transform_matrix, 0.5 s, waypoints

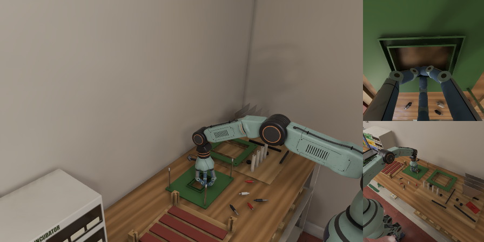R 646 22 844, -14 0 -99, -51 -86 8, 7, tips 0 -12 147, 6 -4 145, -13 7 144. Base. Camera 68 1031 1739, 53 -73 -44, -80 -60 2
matrix: 0.850 -0.507 -0.145 0.646 -0.512 -0.859 -0.002 0.022 -0.123 0.076 -0.989 0.844; gripper: 0.007; thumb: 0.000 -0.012 0.147; index: 0.006 -0.004 0.145; middle: -0.013 0.007 0.144
base: 0.000 0.000 0.000

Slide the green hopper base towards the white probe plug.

matrix: 0.854 -0.491 -0.173 0.597 -0.499 -0.867 0.000 0.023 -0.150 0.086 -0.985 0.841; gripper: 0.040; thumb: 0.000 0.023 0.121; index: -0.032 -0.018 0.106; middle: 0.021 -0.012 0.114
